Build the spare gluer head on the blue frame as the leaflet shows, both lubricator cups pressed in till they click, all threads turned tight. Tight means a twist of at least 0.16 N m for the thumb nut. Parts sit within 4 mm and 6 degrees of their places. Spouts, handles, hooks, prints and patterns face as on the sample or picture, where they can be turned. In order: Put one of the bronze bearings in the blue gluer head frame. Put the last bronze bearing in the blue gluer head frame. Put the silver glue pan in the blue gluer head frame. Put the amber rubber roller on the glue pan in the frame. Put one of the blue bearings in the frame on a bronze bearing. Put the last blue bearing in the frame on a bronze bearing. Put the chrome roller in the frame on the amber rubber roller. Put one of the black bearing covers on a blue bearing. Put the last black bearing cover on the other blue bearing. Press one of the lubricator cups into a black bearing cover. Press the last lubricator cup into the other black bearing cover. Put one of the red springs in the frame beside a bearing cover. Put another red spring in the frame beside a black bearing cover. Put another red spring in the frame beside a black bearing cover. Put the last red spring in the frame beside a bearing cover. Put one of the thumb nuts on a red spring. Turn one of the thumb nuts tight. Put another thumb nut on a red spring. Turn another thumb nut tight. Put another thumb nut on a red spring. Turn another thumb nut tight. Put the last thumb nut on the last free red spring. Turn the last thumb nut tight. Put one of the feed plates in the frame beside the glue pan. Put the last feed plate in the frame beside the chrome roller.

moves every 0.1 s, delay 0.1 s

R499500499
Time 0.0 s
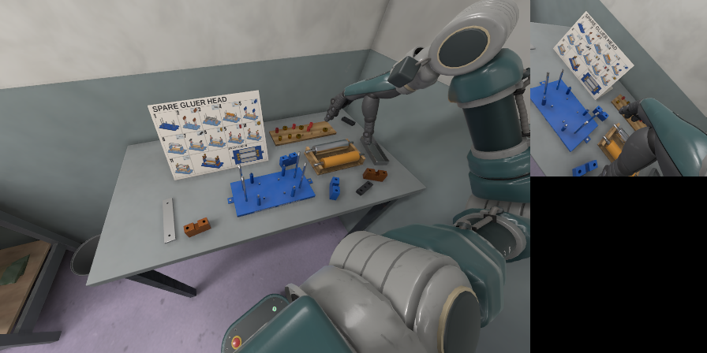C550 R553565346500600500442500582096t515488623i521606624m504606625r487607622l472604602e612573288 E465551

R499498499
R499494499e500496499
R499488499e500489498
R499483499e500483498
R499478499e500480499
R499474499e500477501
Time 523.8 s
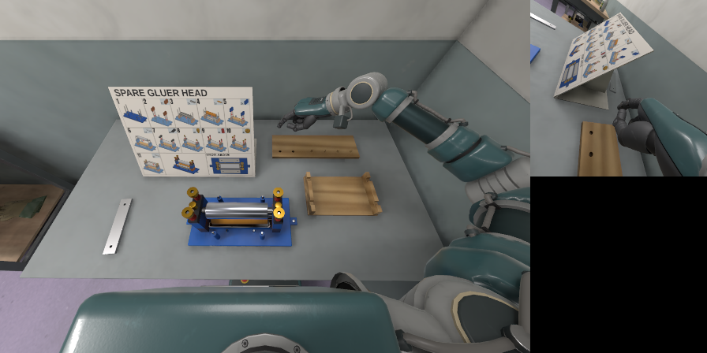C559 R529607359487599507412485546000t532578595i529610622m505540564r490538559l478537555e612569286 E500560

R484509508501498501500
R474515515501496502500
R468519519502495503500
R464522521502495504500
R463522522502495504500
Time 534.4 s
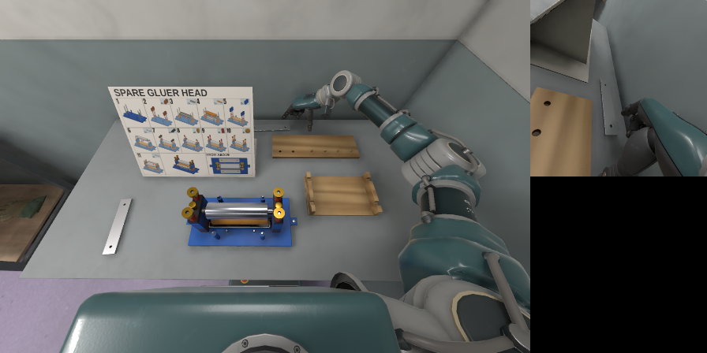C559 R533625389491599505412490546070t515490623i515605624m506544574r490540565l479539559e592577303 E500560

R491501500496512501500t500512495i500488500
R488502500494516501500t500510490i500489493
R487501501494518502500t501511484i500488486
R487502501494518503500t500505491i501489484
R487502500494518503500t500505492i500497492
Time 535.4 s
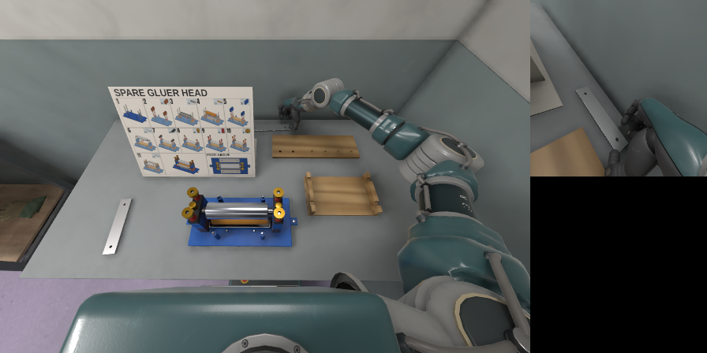C559 R522628390481598493450497587027t516518607i516576609m506544574r490540565l479539559e591576305 E500560

R489503500497518505500t500499500i500501500m500500501r500500501l500499500
R490504500497518505500t500494500l500500501
R490503501498518504500m500500502
R491503501498518504500
R493503500499515503500
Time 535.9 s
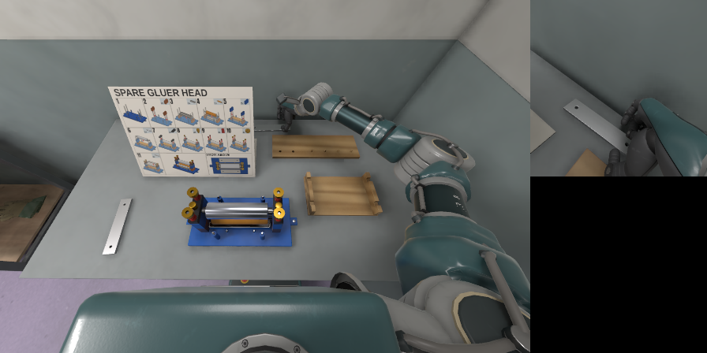C559 R517629391471596495481500598027t516518607i516576608m506544575r490540566l478539559e589578305 E500560

R495502500500511502500
R497500500500506501500
hold
hold
R497502500
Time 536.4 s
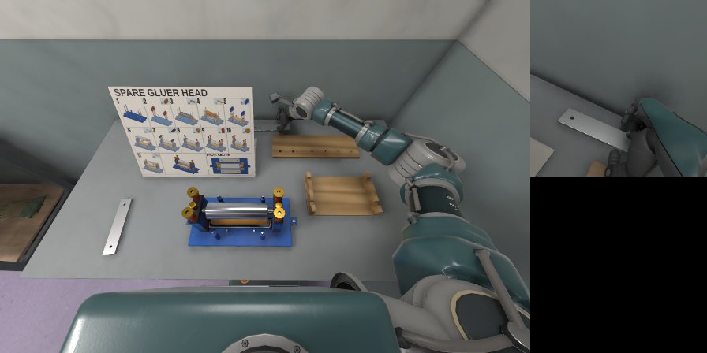C559 R514630391467594499497500600028t516517607i516577608m506544574r490540566l478539559e587580305 E500560

R493504501
R488508502e491501505
R486511503
R485512503501499500500
R485511502t500501500i500499500
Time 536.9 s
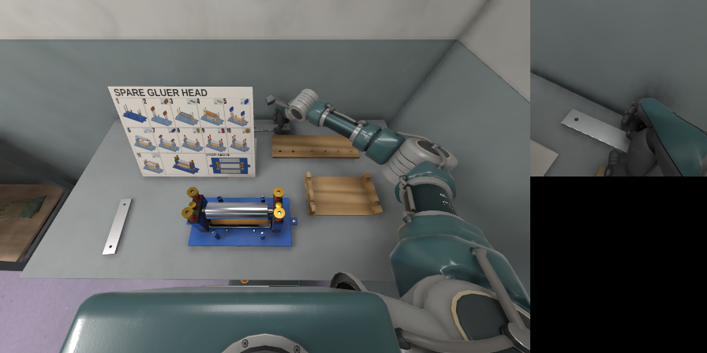C559 R511633393467594499497500600028t516517607i516577608m506544574r490540566l478539559e584581307 E500560

R489510501
R493510501
R496508500
R498507499
R501504499
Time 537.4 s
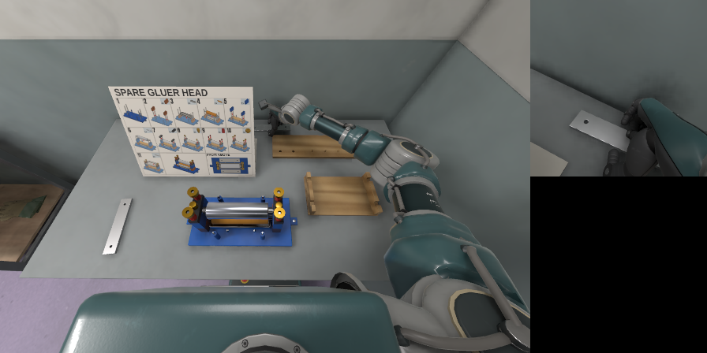C559 R506638394467594499496500600027t518518607i516576608m506544574r490540566l478539559e579584309 E500560

Rt498500500i500501500
R501503498500500499500t497500500
Rt498503500i500498500
Rt499505500i501495500
hold
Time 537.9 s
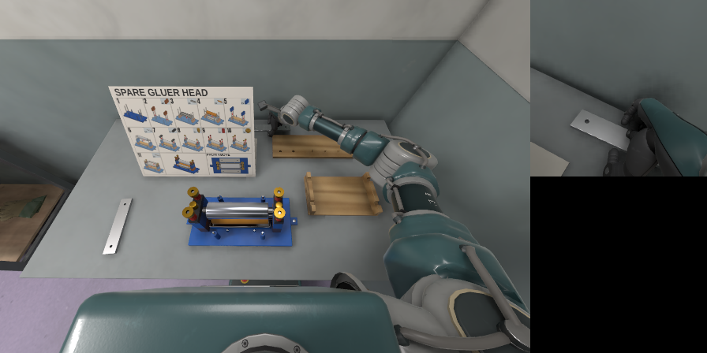C559 R506639394467594499497500600026t518519606i516575607m506544574r490540566l478539559e579584309 E500560

Ri500495500
Ri500496500
R501502500i500500501
Rt498500500i500499500r500500499
Rt498505499i501494498m500500497r500500497l501500498
Rt499510497i502490496
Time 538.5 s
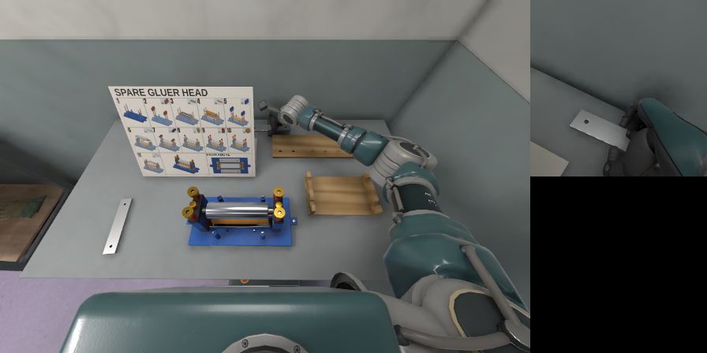C559 R506639394467594499497500600020t519521606i517569607m506544574r490540566l478539559e579584309 E500560

Rt499512497i502489495m500500497r500500497l501500497
Rt499514496i502487495m500500497r500500497
Rm500500497r500500497l500500498
Rm500500497r500500497l500500498
Rm500500497r500500497l500501498
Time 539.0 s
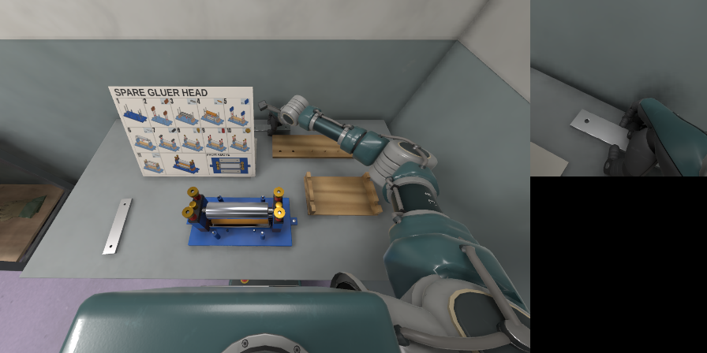C559 R506639394467594499497500600018t519523607i517568607m506544569r490540561l479539555e579584309 E500560

hold
Rm500500497r500501497l500501498
R501501498
R501499498m500501497l500501498
R502496498r499501499
R504493498
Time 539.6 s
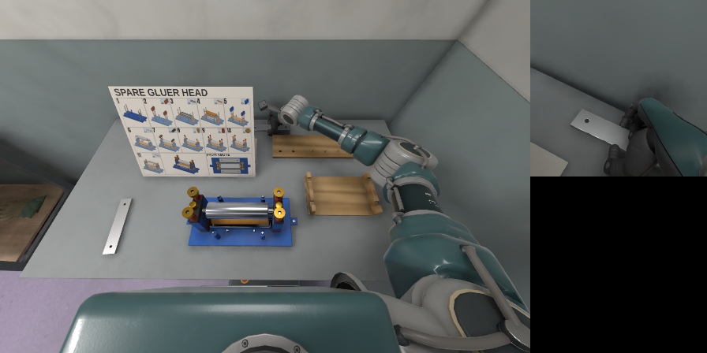C559 R506639394467595499496500600018t519524607i517568608m506544564r490541557l478541552e579584309 E500560

R509489498
R513487497r500502499
R516487496
R516488496t500508497i502489496
R516488497t500506497i502490496
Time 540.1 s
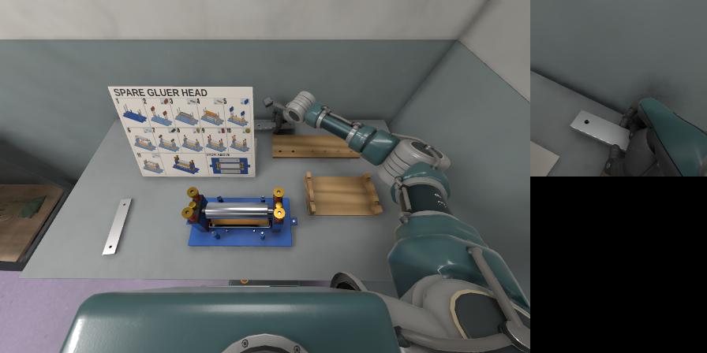C559 R511634393467595499497500600018t518524607i517568608m506545563r490543556l478542551e584582307 E500560

R515489497t500508497i502489496
R512490497t500509496i502488494
R508493497t500511496i502487494
Rt500512495i502485493
R500498499
